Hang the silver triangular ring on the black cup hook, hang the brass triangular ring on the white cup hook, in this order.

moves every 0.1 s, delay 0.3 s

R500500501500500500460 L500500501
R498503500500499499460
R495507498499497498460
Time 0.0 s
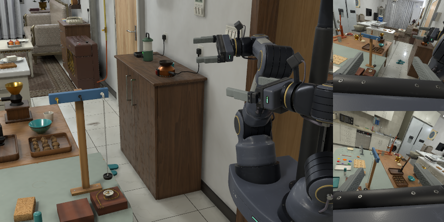C520 R521572600400507499496460592110e574565523 L545572487439507579579494561110e658577446

R491514496498495497460
R486522494498493496460
R481530491497490494460e501491514
R476537488496488492460e499487520
R474541487495487491473e499485524
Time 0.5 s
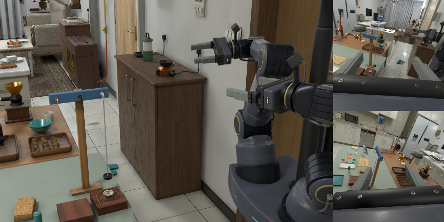C520 R517578598401511492488462592069e575563526 L545572487439507579579494561110e658577446

R472544485495487490500e498484530
R472544485495487489500e495485533
R471545484495488489500e493485537
R470545485495490488500e491486540
R470543485495491488500e490487543
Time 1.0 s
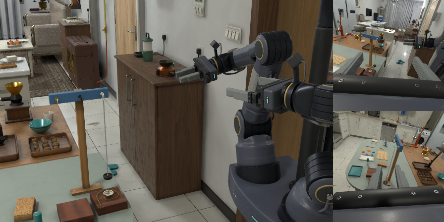C520 R503600590409526467461475588027e574555540 L545572487439507579579494561110e658577446

R470542485495493487500e489490546
R469543484495495486500e489493550
R469541484496498486500e489496552
R468539483496501485500e490500557
R469535483496504485500e492504561
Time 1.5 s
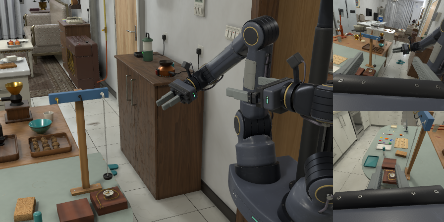C520 R486624581424541450443495582027e568549565 L545572487439507579579494561110e658577446

R472530484496507485500
R477523486496510485500
R480515487496512487500
R481510487495513489500
R483508487495514490500
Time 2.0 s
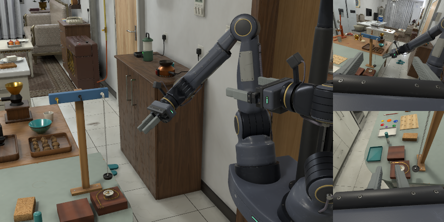C520 R472642572433555450449515585027e565551594 L544572487439507579579494561110e658577446

R487505488495514491500
R491502489494513492500
R493500490494512494500
R493499490495512495500
R494498492495511496500
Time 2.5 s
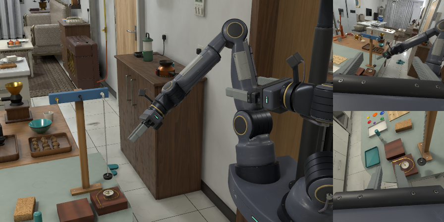C520 R463647565434564460475531592027e558559612 L544572487439507579579494561110e658577446

R494496491495511498500
R495496493496512499500
R494495492496513500500e496495484
R492493493498514502500
R491491495500515504500
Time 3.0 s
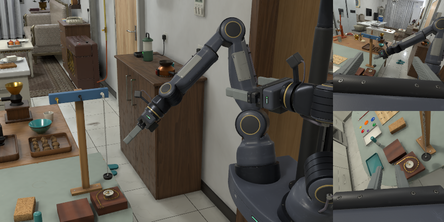C520 R459646560430565470500542591027e553556603 L544572487439507579579494561110e658577446

R492491498503515506500
R492490499505514507500
R492490500506514508500
R493489502508514508500
R493488503510513508500
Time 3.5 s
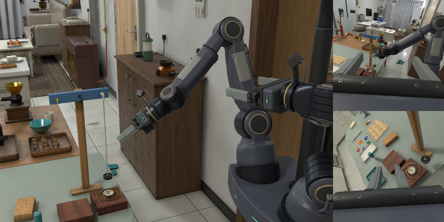C520 R454641558420559491521542588027e549556598 L544572487439507579579494561110e658577446

R494488504510513508500
R494488504511513508500
R494488505512512508500
R495488506512512508500
R495487506512512508500
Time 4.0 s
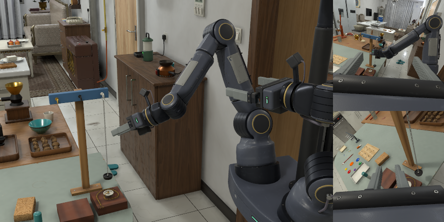C520 R450636559414547519536532588027e542557593 L544572487439507579579494561110e658577446

R496487505512512508500
R497487505512512507500
R497487506513512507500
R497488506513512507500
R498487505513512507500
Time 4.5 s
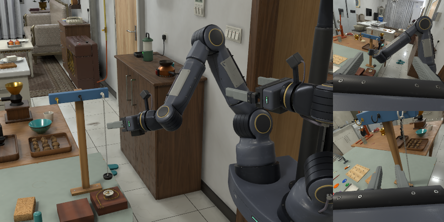C520 R447629562416527547552519583027e531560582 L544572487439507579579494561110e658577446

R498486505513512507500
R498486505512512507500
R498486505513512507500
R499486505513512507500
R500487505513512507500e491512474
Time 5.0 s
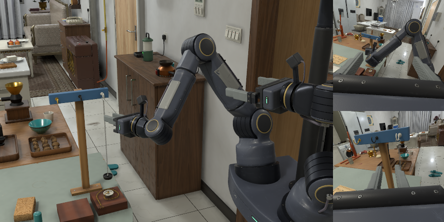C520 R445622565429500570570506571027e521567568 L544572487439507579579494561110e658577446

R500487505513512507500e496510468
R500486504513511507500e498511466
R499488505512510506500e498512470
R499490506510510505500e497513475
R499491507510509505500e497514478
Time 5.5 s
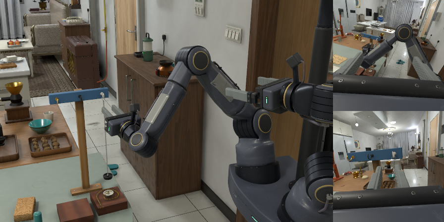C520 R444614567448473581584501554027e517573553 L544572487439507579579494561110e658577446

R498492509509508504500e496514480
R496496514507506503500e496512485
R494501517504504502500e496511489
R494503518e497509491
R495503516e499506493
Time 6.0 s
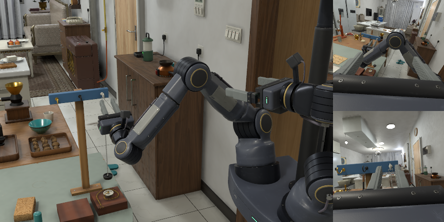C520 R443610571463456582591499541027e515579543 L544572487439507579579494561110e658577446

R496502512e499504496
R497501509 L501499501
R499500506
hold
R501499501
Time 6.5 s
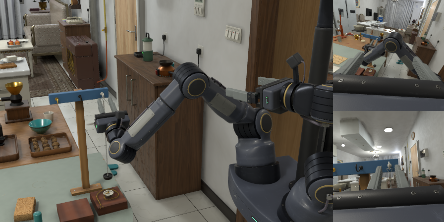C520 R439612579466453581592499539027e514583539 L544572487439507579579494561110e658577446

hold
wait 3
R502499502
hold
hold
hold
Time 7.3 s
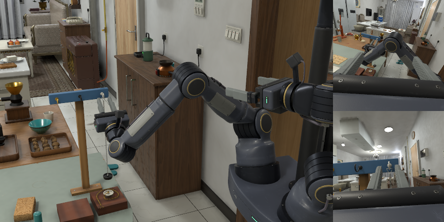C520 R440612579465454582592499539027e514583540 L544572487439507579579494561110e658577446

R500500504
R499499506500501501500
R498499508
R498499507500501500500
R499499507
R500499505
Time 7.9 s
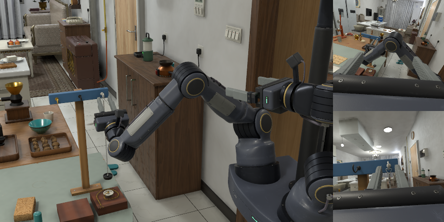C520 R439611581467453582593500538027e513583540 L544572487439507579579494561110e658577446

R500500503
hold
hold
hold
hold
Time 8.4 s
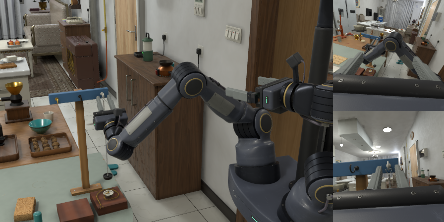C520 R438611583467453582593500537027e513583541 L544572487439507579579494561110e658577446

R502499501
hold
hold
hold
R501500501500500500472
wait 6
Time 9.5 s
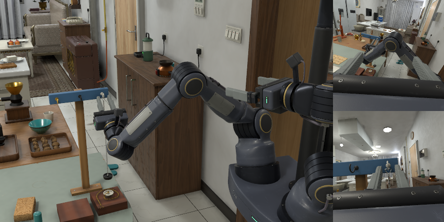C520 R438611583467453582593500537024e513583541 L544572487439507579579494561110e658577446

hold
hold
hold
hold
R500499501
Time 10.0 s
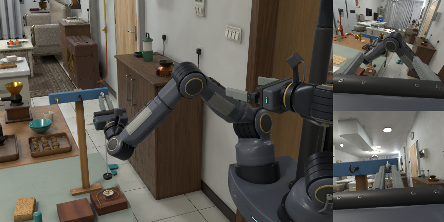C520 R438611583467453582593500538013e513583541 L544572487439507579579494561110e658577446

R500498501499499500500
R501498501496499497500
R501498500493499495500
R501498500490499493500
R501500500488498492500
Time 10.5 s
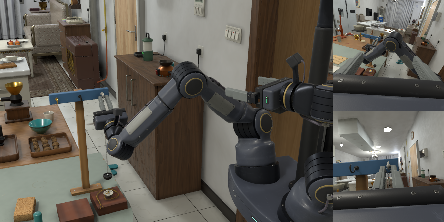C520 R438611583466454582592499538013e514582542 L544572487439507579579494561110e658577446

R502499500487498492500
R501499500487498492500
R501499500487498492500
R501499500488498492500
R501499500488497492500
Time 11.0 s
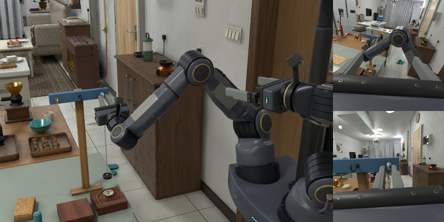C520 R438611583459477588591495541013e520572548 L544572487439507579579494561110e658577446

R501499500487497492500
R502499500487497492500
R501499500487497492500
R501499501487497492500
R501499500487497493500
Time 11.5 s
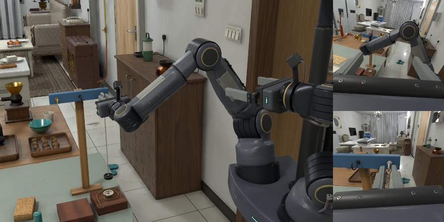C520 R438611582453506588588491547013e527564558 L544572487439507579579494561110e658577446

R501499500487497493500
R501499500487497493500
R501498500487497493500
R501498500487497493500
R502499501487497494500
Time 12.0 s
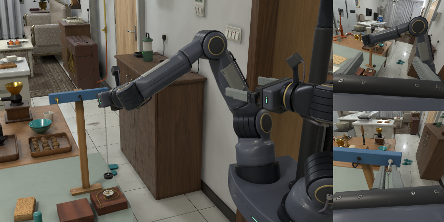C520 R438611582451531582584491554013e531560566 L544572487439507579579494561110e658577446

R502499501486496494500
R501499500486496494500
R501499500487496494500
R501498500487497494500
R501498500486497495500
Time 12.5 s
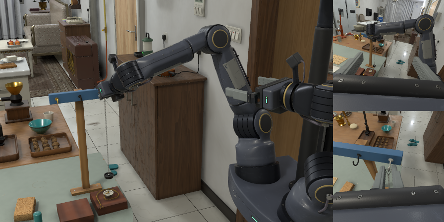C520 R439610581452558566579496562013e536557577 L544572487439507579579494561110e658577446

R501498501487497495500
R501498501488497495500
R501498501489499496500
R500497501491500497500
R500496501495500498500
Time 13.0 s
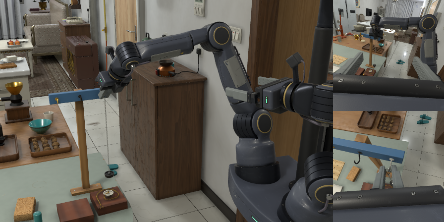C520 R439610581455577546575504566013e537557583 L544572487439507579579494561110e658577446

R501496502
R501496501
R501495501
R501495501
R501494501
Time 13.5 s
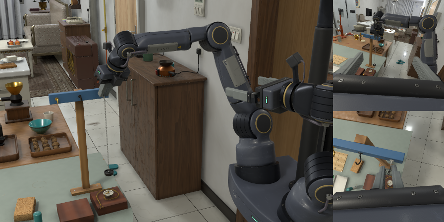C520 R438608582459583537575508566013e537557585 L544572487439507579579494561110e658577446

R501492499
R501490498
R496492496500498500500
R491495495500497501500
R487498495500497501500
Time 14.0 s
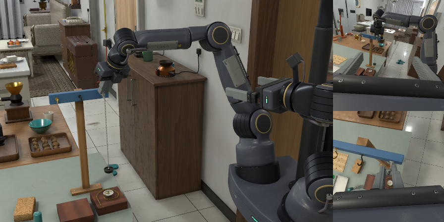C520 R438605581459583537575508566013e537557584 L544572487439507579579494561110e658577446

R485499494499496501500
R485499494499496502500
R485499494499496502500
R484499493499496501500
R484499493499496501500
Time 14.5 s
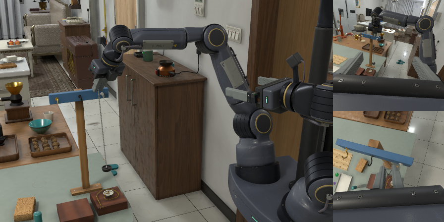C520 R433603579456583535571508570013e533559582 L544572487439507579579494561110e658577446

R485500493500495501500
R486500494500496502500
R489501497499497502500
R493503499
R497505500500499500500
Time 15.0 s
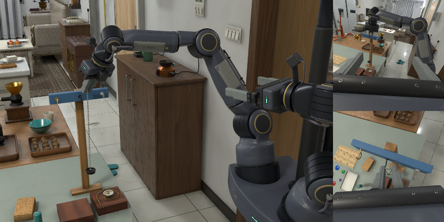C520 R424603575452582530565511575013e527563580 L544572487439507579579494561110e658577446

R500506501
R501504502
hold
hold
hold
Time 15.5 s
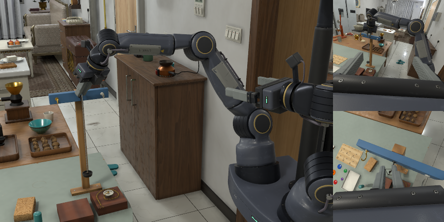C520 R420606574450582528562512577013e524564579 L544572487439507579579494561110e658577446

hold
hold
hold
hold
hold
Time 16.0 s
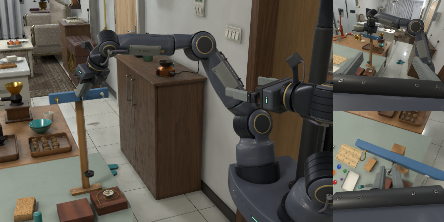C520 R420606574450582528563512577013e524564579 L544572487439507579579494561110e658577446

hold
hold
hold
hold
hold
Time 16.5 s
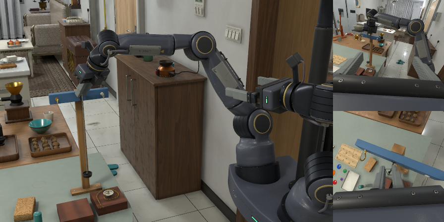C520 R420606574450582528563512577013e524564579 L544572487439507579579494561110e658577446

hold
hold
hold
hold
hold
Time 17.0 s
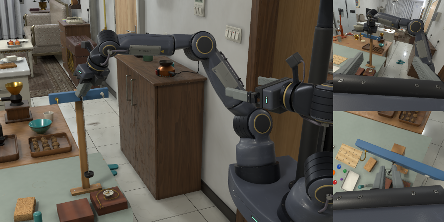C520 R420606574450582528563512577013e524564579 L544572487439507579579494561110e658577446

hold
hold
hold
hold
hold
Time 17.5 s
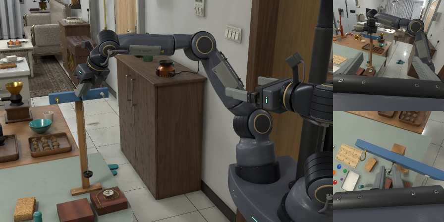C520 R420606574450582528563512577013e524564579 L544572487439507579579494561110e658577446

hold
R502501500499500499500
R502503499498500498500
R502504500
R502504500
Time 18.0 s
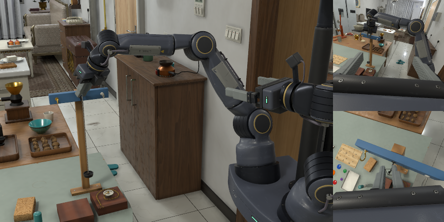C520 R420606574450582528563512577013e524564579 L544572487439507579579494561110e658577446

R502503499501499501500
R502502499503499501500
R502501499506500502500
R502501500508501504500
R501501500510503505500e504496486
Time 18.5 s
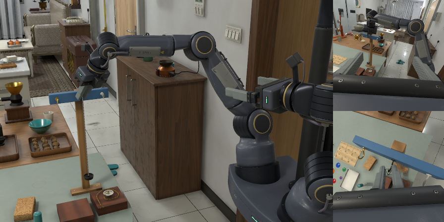C520 R420609573451583527562511578013e524565580 L544572487439507579579494561110e658577446

R501501501512504505500
R501501500513505505500
R501501501513506505500
R501500502513506506500
R501501502513506506500
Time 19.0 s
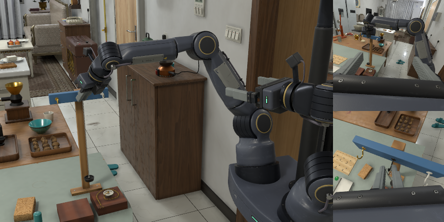C520 R420610573447571546566501575013e525563573 L544572487439507579579494561110e658577446

R501500502513506506500
R501500501512506507500
R501500502512506507500
R502500503513506507500
R501500502512505508500
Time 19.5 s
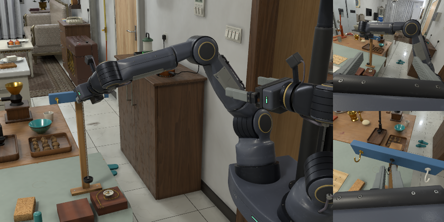C520 R420611574446553565574492567013e524565565 L544572487439507579579494561110e658577446

R501500502512505508500
R500500502512505508500
R500500502512505509500
R501499502512505509500
R501499502512505509500
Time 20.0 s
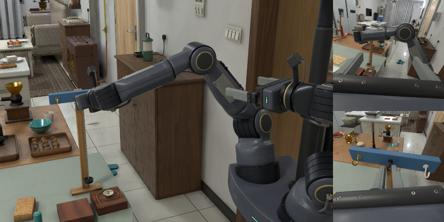C520 R420611575448526581582489556013e520570552 L544572487439507579579494561110e658577446

R500499502511504509500
R501499502511504509500
R501500502508503507500
R501501502505502505500
R501501502503501502500
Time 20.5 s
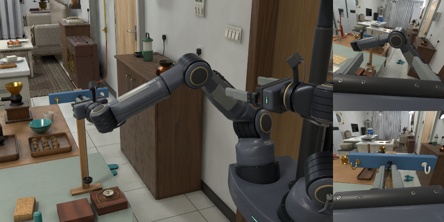C520 R420611575453499588588492547013e516579543 L544572487439507579579494561110e658577446

R501500501
hold
hold
hold
hold
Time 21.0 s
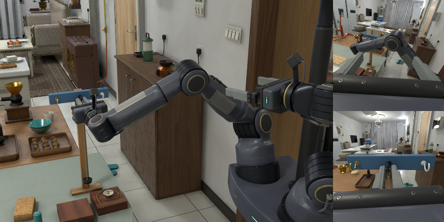C520 R420611575455492589589494545013e514581541 L544572487439507579579494561110e658577446

hold
hold
R501499501499500500511
hold
hold
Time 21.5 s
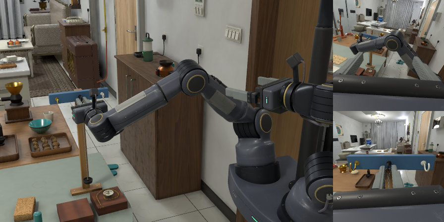C520 R420611575455492589589493545013e514581541 L544572487439507579579494561110e658577446

hold
hold
hold
hold
hold
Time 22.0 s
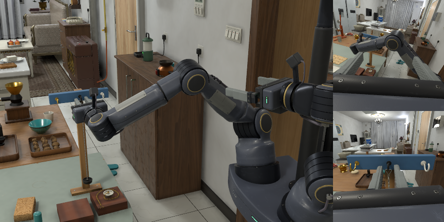C520 R420611575455493589589494545024e514581542 L544572487439507579579494561110e658577446

hold
R503500498
R504500494
R506500491
R507500489
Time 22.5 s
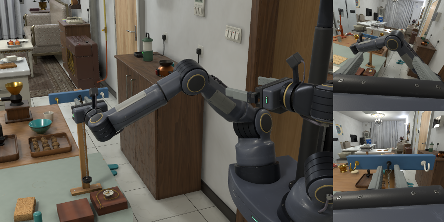C520 R420611575455493589589494545024e514581541 L544572487439507579579494561110e658577446

R508501487
R509501485e505502489
R508501487
R506500492
R503500497
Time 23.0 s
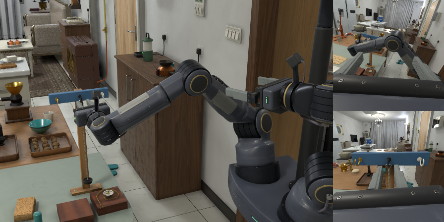C520 R423612569455493589589494545024e516581539 L544572487439507579579494561110e658577446

hold
R501499501
hold
hold
hold
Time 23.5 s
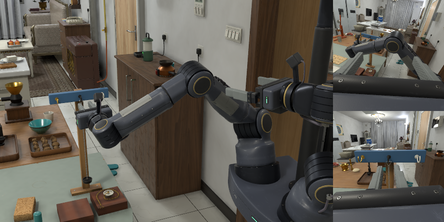C520 R425612565455493589589494545024e517581536 L544572487439507579579494561110e658577446

hold
hold
hold
hold
R502503498
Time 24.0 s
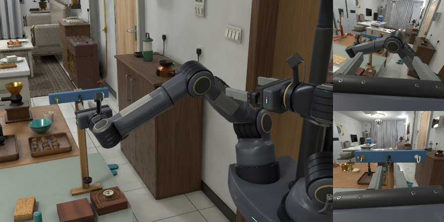C520 R425612565455493589589494545024e518581536 L544572487439507579579494561110e658577446

R504508494
R506516488499500500500
R508523485497500499500
R510531483494501497500
R511539483490501496500
R510545484486501495500
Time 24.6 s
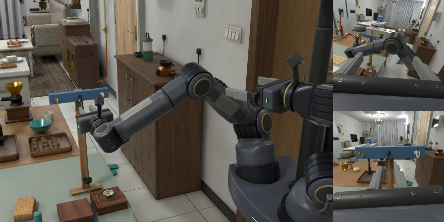C520 R426616562455493589589494545024e517583535 L544572487439507579579494561110e658577446

R510547486484501494500
R511549486483501493500
R511549485483501493500
R511549484483501493500
R511549484483502493500e493509501
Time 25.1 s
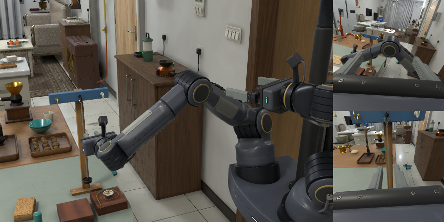C520 R431638553456515589589496545024e515587532 L544572487439507579579494561110e658577446

R511548484483501493500
R511548484483501493500
R511547484483501493500
R510547483483501494500
R509542487486501495500
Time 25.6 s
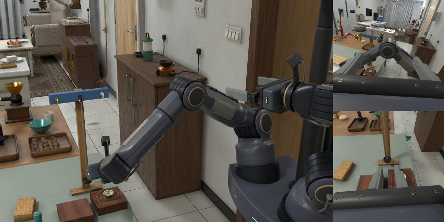C520 R437666544463547580590498543024e511592533 L544572487439507579579494561110e658577446

R507536492489501495500
R503529498491500496500
R499522504494500498500
R498517509
R497513510
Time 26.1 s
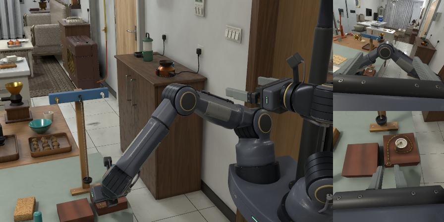C520 R442691535471572563591499542024e505599537 L544572487439507579579494561110e658577446

R497509509
R498505506
R499502503
hold
hold
